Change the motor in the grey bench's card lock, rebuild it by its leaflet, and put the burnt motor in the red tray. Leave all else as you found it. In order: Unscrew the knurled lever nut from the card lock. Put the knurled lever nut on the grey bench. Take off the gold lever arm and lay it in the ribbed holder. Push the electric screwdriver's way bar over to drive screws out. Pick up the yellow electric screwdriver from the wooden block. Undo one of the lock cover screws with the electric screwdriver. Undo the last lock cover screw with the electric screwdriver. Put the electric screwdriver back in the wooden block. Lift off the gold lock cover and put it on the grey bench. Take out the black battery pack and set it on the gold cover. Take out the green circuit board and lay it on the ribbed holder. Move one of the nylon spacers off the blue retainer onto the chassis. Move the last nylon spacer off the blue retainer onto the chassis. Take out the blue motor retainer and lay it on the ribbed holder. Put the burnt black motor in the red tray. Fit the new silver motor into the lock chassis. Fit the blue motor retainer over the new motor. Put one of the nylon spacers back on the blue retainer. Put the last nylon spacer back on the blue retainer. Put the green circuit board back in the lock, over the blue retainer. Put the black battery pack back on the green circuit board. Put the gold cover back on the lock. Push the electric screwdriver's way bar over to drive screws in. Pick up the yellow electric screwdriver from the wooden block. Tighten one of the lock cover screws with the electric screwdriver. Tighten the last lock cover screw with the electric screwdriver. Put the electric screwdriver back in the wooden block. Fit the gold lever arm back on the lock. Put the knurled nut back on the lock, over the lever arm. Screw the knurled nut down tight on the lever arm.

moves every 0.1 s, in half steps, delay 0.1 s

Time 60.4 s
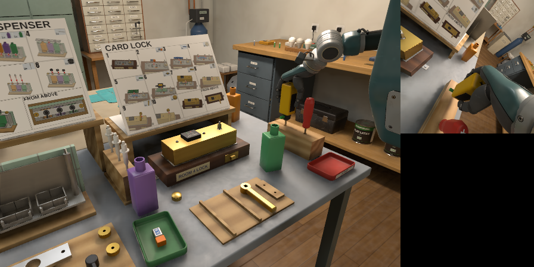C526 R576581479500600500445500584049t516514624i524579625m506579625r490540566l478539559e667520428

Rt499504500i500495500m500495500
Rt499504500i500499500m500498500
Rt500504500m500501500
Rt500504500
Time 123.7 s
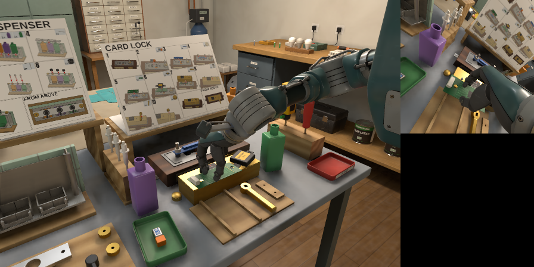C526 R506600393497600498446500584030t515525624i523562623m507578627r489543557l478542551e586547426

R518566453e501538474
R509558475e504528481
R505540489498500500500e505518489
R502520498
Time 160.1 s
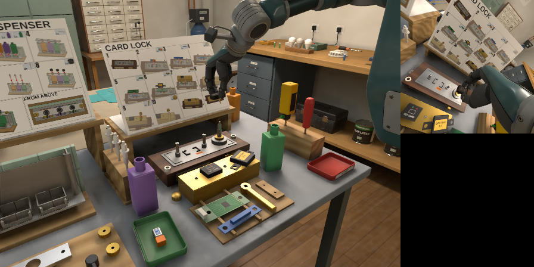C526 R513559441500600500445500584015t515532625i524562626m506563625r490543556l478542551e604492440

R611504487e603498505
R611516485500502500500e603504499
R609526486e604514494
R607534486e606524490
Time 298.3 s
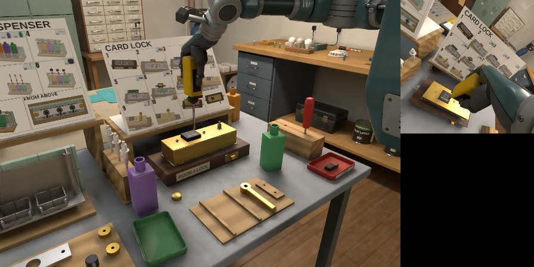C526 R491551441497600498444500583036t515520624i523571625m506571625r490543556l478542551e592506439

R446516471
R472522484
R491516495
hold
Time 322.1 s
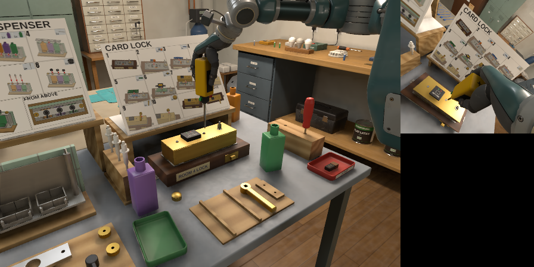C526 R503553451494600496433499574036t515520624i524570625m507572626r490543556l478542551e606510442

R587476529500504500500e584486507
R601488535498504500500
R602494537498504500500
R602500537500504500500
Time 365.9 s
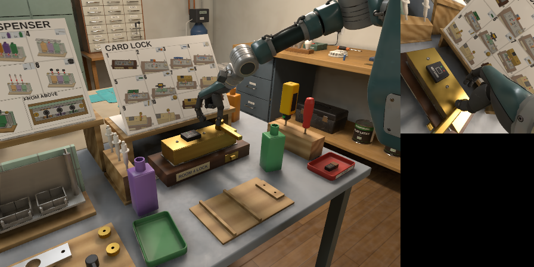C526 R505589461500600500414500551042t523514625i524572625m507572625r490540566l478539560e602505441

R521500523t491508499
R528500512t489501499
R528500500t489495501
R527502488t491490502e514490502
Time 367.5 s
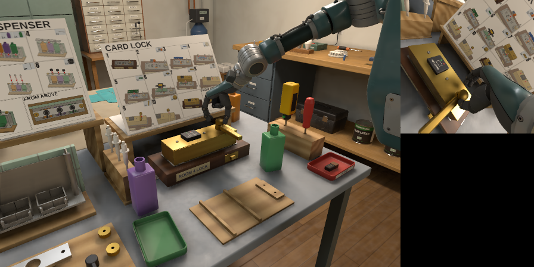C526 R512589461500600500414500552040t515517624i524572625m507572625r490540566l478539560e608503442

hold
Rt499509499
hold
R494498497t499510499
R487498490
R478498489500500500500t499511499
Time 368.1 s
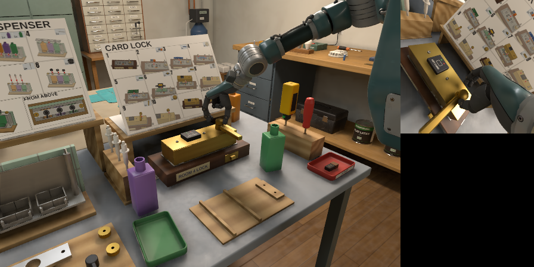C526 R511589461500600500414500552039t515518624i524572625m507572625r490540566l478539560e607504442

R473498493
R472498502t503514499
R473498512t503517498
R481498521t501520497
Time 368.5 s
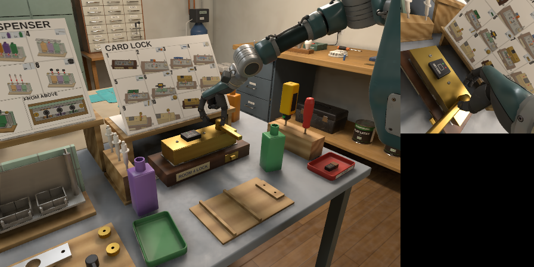C526 R508589460500600499414501552043t516513625i524572625m507572625r490540566l478539560e604504442

R492498529t497520497
R508498529t494511497
R516498518t496502499
R519496506t498493501e514496502
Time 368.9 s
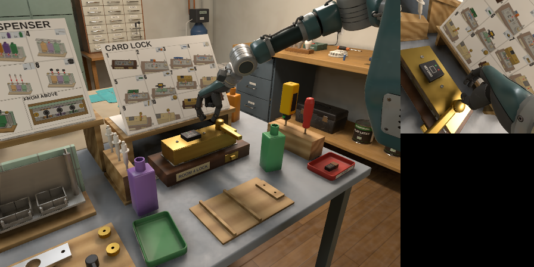C526 R506589465500600500414500552023t515534622i524572625m507572625r490540566l478539560e602505442

R520498495t500489502e512494502
R519498489t501487502e512494502
R520502481t501486502
R515504474t503484503
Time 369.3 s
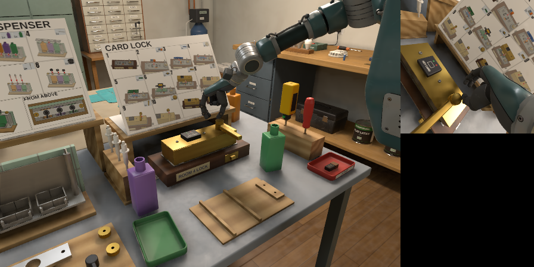C526 R510588466500600500414500552025t513532622i524572625m507572625r490540566l478539560e606504442

R506502467t504484503
R498502470t507487502
Rt506495501
Rt502501500
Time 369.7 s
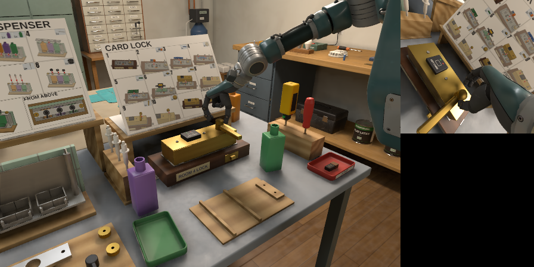C526 R512589461500600500414500551043t516514625i524572625m507572625r490540566l478539560e608503442

Rt499506499
Rt498507499
R501498496500494500500t498504499
R505498493500482500500t499514498i500495499m499495499r500500499l501500499
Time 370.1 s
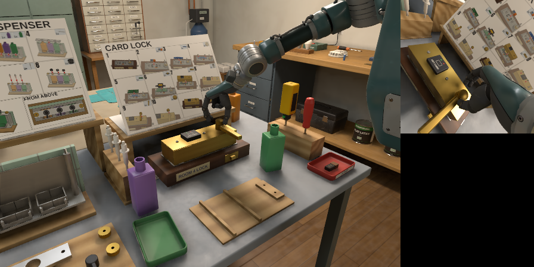C526 R512589461500600500414500551040t517517625i524572625m507572625r490540566l478539560e608504442

R509498493500472500500t501529492i499487497m499488496r500500497l501500497
R511498492500468500500t503542484i498480494m499481493
R507496493500468502500t502534487i498486496m500487495r500500497l501500497
R503494494500468502500t497493502i501508502m501509504r500500502l500500502e514510502
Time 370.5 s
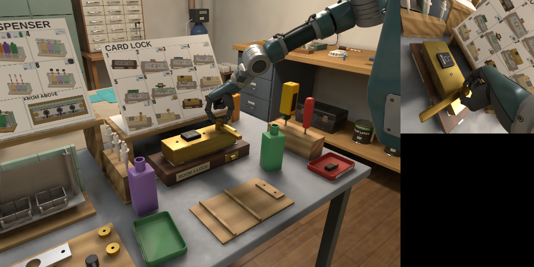C526 R514589460500600500406501534018t517530622i523564624m506562622r490540563l479539557e610503443

R503494492502464500500t497490502i501508502m501511504r500500502l500500502
R501494492502454500500t496489502i501509502m501512504
R501498496500444500500t498494501i500504501m500505501r500500501l500500501e522592499
R500498500500438500500t500500501i500499500m500499500e509608495
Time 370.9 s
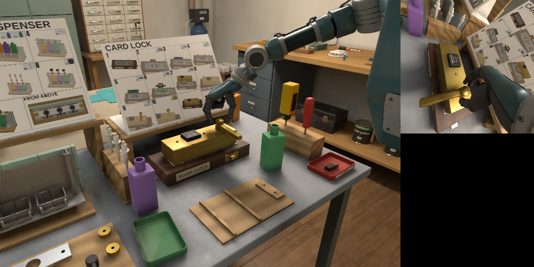C526 R514588459500600500400500506037t514521625i524573626m507574626r490540565l479539559e613508443

R502502500500426500500t501502500
R498500498502414500500
R496498499502406502500t501502499m500499499
R497500496500406500500
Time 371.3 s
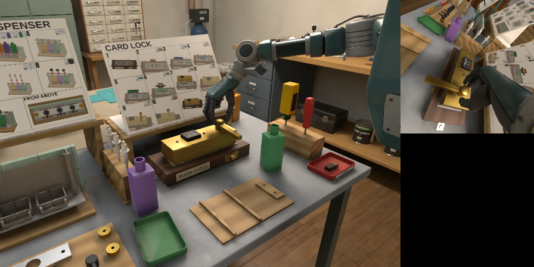C526 R515589459500600500411500453034t515522625i524571626m507571626r490540566l479539559e610525442

R498500498500412500500
R498498498502418500500
R500498498502442498500
R501496496502472498500
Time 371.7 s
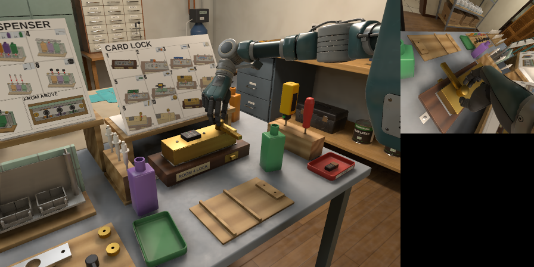C526 R514589459499600499454499411033t515523624i524571626m507571625r490540566l479539559e589528436

R504498497
hold
Ri500498499m500499500
R499500496t500506500i500494499m500494500
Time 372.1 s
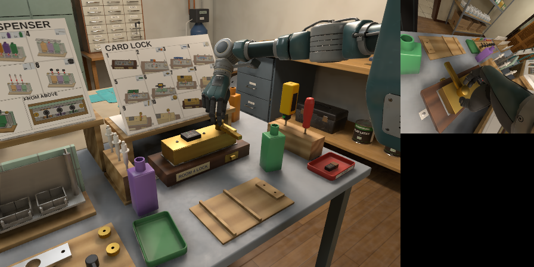C526 R515589459500600499459499409033t515523624i524571626m507571625r490540566l479539559e584527433

R501502494t500509500i500494500m500490500
R503502494t500504500i500496500m500495500
Rt500503500i500502500m500501500
R504502497t501511496i499495498m499494497
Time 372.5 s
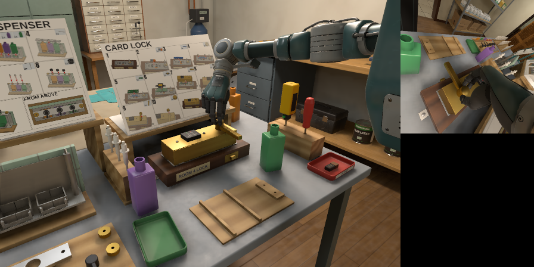C526 R514589459500600500459500409022t515528624i524566625m507566626r490540566l479539559e584527434

Rt503530488i498485495m499484493r500501498l500500498
Rt506543477i497476491m499475488r500500497l501500497
R501498496500502500500t506543476i496476491m499475488
R501498496500512500500t506539479i496479492m499478489r500500497l501501497
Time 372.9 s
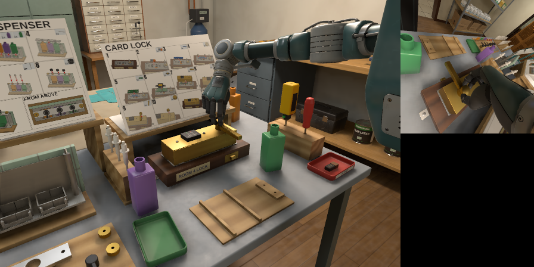C526 R515590459500600500459500409017t515532623i525564624m506564625r490540563l479539557e584527434

R501496496502526500500t505532485i496484495m500482492r500500497e539496517
R501496496502550500500t504531486m501483493l500500498
R501498496500572500500t503528488i498485495m501484493r500500497l500500498
R503498496500584502500t503529487i498484494l500500498e601496529
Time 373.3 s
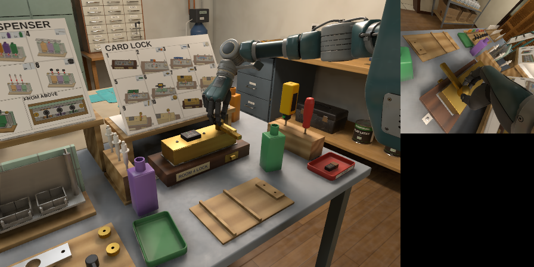C526 R515590459501600500438501422017t515532623i524565625m506564625r491540560l479540555e593527437

R503498494500588502500
R503498494500588502500r499501498l500501498
R501498496500588500500t506528488i497485495e556460513
R501498496500580500500e534444510
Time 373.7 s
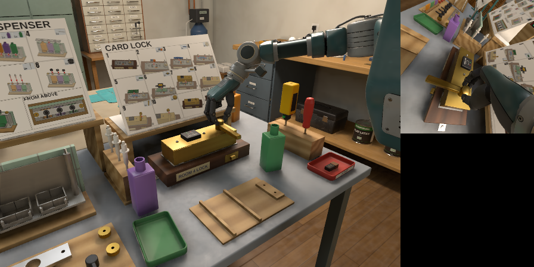C526 R515590459500600500404500472017t513532623i524564625m507565625r490541558l479540552e612525442

R501500496500572500500i497486495r500501499l500501499
R501500494498566500500e506464503
R501500494500564500500t505527489r500501499e508498501
R501498494500566500500t506528488i497485495r500502499e506538497
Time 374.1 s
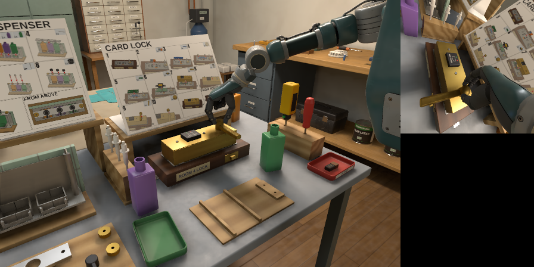C526 R515589459500600499402500522018t514532623i524565625m507565625r490542557l478541551e616514443

R499498496502572498500e499554494
R499498496502580498500
R499498496502586500500t505529487i498483494m499482492
R497496496502588500500
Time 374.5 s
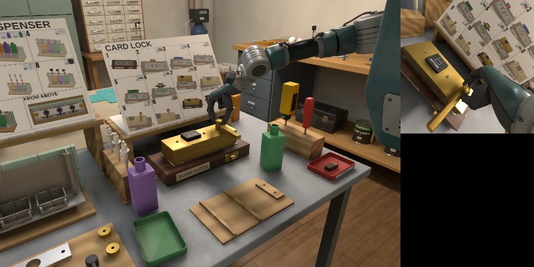C526 R515590459500600500426500568018t516532623i523565625m507565625r490543556l478542551e616522443

R498496498502590500500e438514490
R498496498500590498500
R498496498502580498500t503529488i497484494m498483492
R498496498502548498500t502521492i497488496m498487494
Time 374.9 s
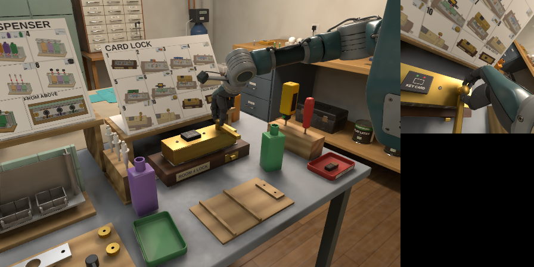C526 R515590458500600499480501598018t516532623i525565625m507565625r490543556l478542551e605526441

Rt502522492
Rt503520493i498489497m500488495
Rt503522492
Rt501516495i499492498m500492497
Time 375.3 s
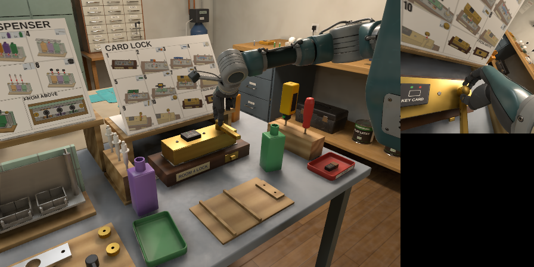C526 R514590458500600500493500600018t516531624i524565625m506564625r490543556l478542551e599528439

Rt500504499i499498499m499498499
Rt499500500i500501500m499501500
Rt500499500i500502500m500502500
Rt500499500i500502500m500502500
Rt500498500i500502500m500502500
Rt499494500i500505500m500504500r500499502l500499501
Rt499494500r500497503l501497503
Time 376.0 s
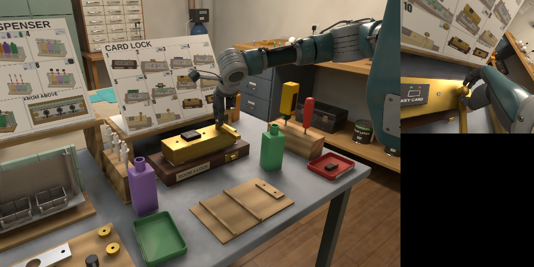C526 R515589458500600500493500600024t516528624i524567625m506567625r490543556l478542551e599527439

Rt499496500i500502500r500499505l500498505
Rm501501500r500499503
Rr499501505l500500502
Rr500499505l501500502
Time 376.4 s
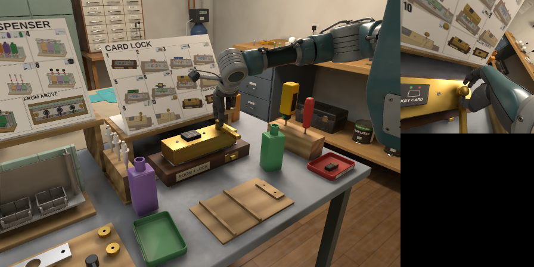C526 R515589458500600500493500600033t515523624i524571625m506570625r490541560l478539555e599528439

R499498496500496500500r500499505
R499498496500484500500
R502498498500472500500l500500502
R502500500500466500500e529490508
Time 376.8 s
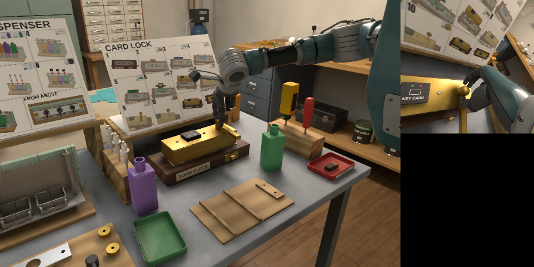C526 R514589458500600500489500599033t515522624i524571625m507570625r490540566l479539557e600527439

R502498498500464502500l500500502
R500498498500464502500
R499498496500456500500
R499500496500432500500e545488508
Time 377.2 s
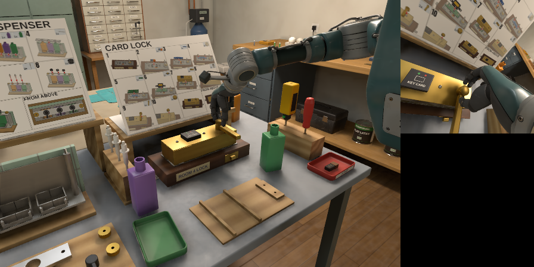C526 R515589459500600500464500593033t515522624i524571625m507570625r490540566l479539559e607526441

R502500498500410500500
R504498497500408500500e549474508
R504498497498416502500e529470506
R500498498498424502500
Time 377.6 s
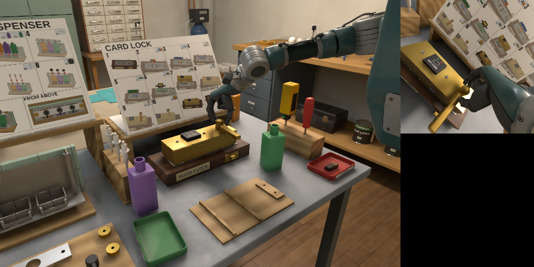C526 R515589459501600500420501560033t515522624i524571625m507570625r490540566l479539559e616522443

R498498500500430502500
R500498500500434502500
R500498500500432500500
R498498498500428500500e477552491
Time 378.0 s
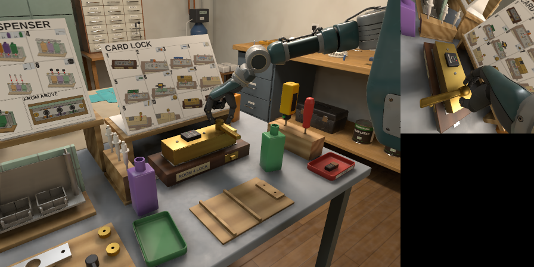C526 R515589459500600500401500514033t515522624i524571625m507571625r490540566l479539559e618520443

R496496499502424502500e466570484
R500500498502416500500e443566479
R500502498502406500500
R497500496500402500500
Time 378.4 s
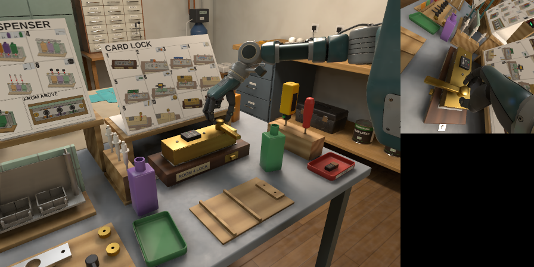C526 R515589459500600500408500461033t515522624i524571625m507571625r490540566l479539559e611531440

R496498499502406498500
R498498498502416498500
R500498498502446498500
hold
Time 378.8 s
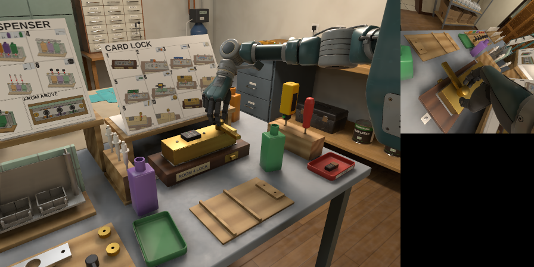C526 R515590459499600499451499413033t515522624i524571625m507571625r490540566l479539559e589531435

R504496499
hold
hold
hold
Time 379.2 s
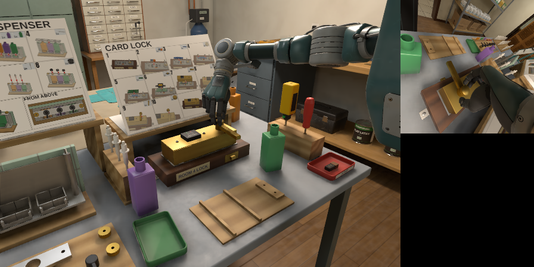C526 R515589459500600500459500409033t515522624i524571625m507571625r490540566l479539559e584530433

R499498494
R499498494
hold
hold
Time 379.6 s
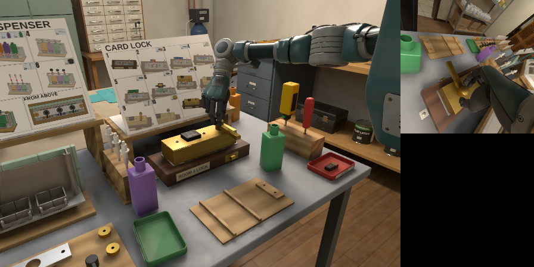C526 R515589459500600500459500409033t515522624i524571625m507571625r490540566l479539559e584530433

R499500494t500505500i500495500m500495500
R501500494t500510500i500491500
R501500494t500505500i500496500m500495500
Rt500504500i500495500m500495500
Rt501508498i499495499m500495498
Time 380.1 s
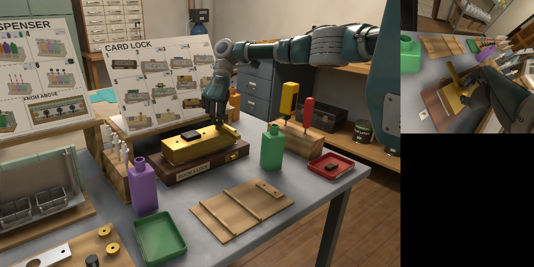C526 R515590458500600500459500409022t515528625i524565626m507566626r490540566l479539559e584530433

Rt503527490i498486495m499487494r500500497l500500498
Rt504534485i497483494m499484492l501500497
R501498496500502500500t504532486i498485494m499485493r500500497
R501498496500516500500i497484495m499485494r500500497l501501497
R501496496500532500500t504530488r500500497e547504518
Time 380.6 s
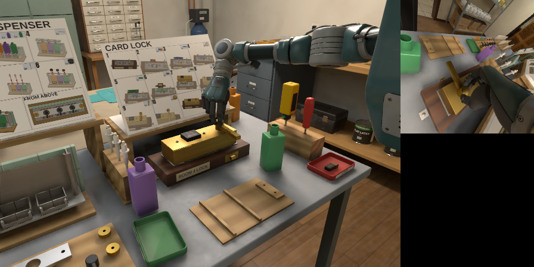C526 R515590458500600500459500409018t515531624i524563625m506564625r490540563l479539557e585530433

R501496494500556502500t504529488i497485495m500486494r500500497l500500498
R501498494500576502500t504530487i497484494m500485493r500500497l500500498
R501498494500588502500t504527489i498486495m500487495l500500498
R501496494500588500500t504524491i498487495m500488495r500501497l500501498e587496517
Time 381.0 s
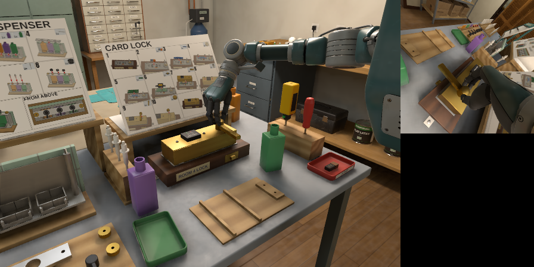C526 R515590459500600500429500430017t514531624i524563625m506564625r490540560l479540554e600532438

R501496494500588500500t505525490m500487495l500501498
R501498494500586502500t505526490i498486495
R501498494500582502500t506525491i497487496r499501499l500501499
R499496494498578502500e526504501
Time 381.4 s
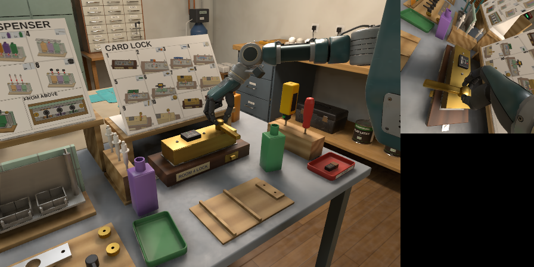C526 R515590459501600500401501484017t513531624i524563625m505565625r490541557l478541552e616530441

R497496494500578500500t506524491r500501499e513530492
R499496494500582500500
R497496494502586500500t506522492m501487494r500502499
R497496496502588500500t506521492
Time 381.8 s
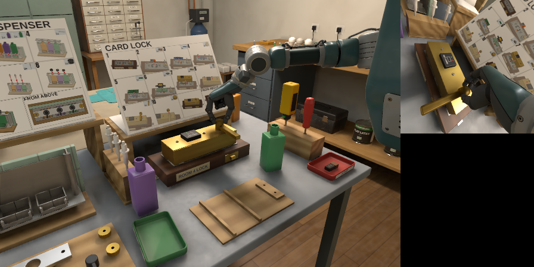C526 R515590459500600499408501539018t513532624i524564626m505565626r490542556l478542551e620533440

R497496496502588500500t507521493
R497496496502588500500
R498496498502590500500t509522492m499485494e429518485
R500496500502592498500
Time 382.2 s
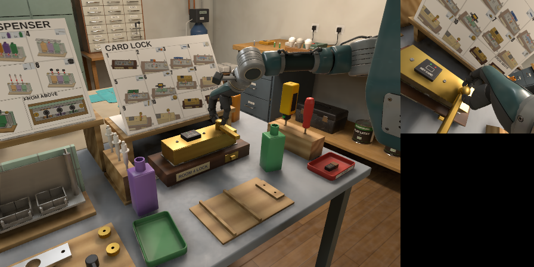C526 R514590458499600499447500585018t512532624i524563625m507567626r490543556l478542551e612538438

R502496500502572498500
R506496499502540498500t504521492m499482492
Rt500518493m499480491
Rt496515494i499491496m498478490
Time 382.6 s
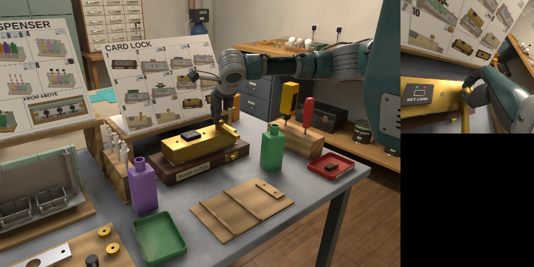C526 R513590458499600500491500600009t521539622i523558624m507567626r490543556l478542551e601541435

hold
R504498497500500500500t495514495i499492497m498479491
hold
hold
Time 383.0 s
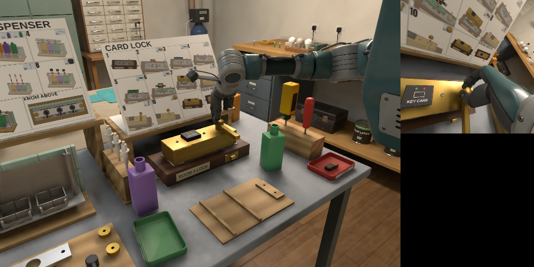C526 R512590458498600500492500600008t520538622i523556623m506567626r490543556l478542551e601541435

Rt495515494i499496499
hold
Rt495511496i499497499m499485494
R512498498499502496500t499503499i500499499m500495498
R516496500499504494500t500499500i500500499m500501500
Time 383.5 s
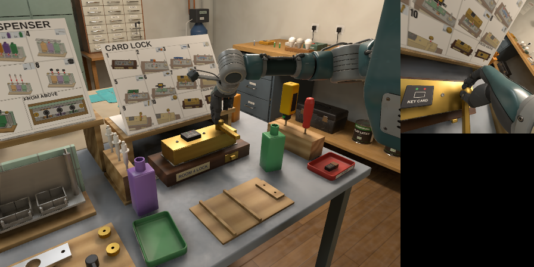C526 R512589458497600500492500600009t520538623i523556624m507567626r490543556l478542551e601541435

Rt500499500i500501500m500501500
R512498500501502496500t499498500i499500499m500500499
Rt499497500i499500499m500500499
Rt497491501i499506500m499503499r500499502l500499501
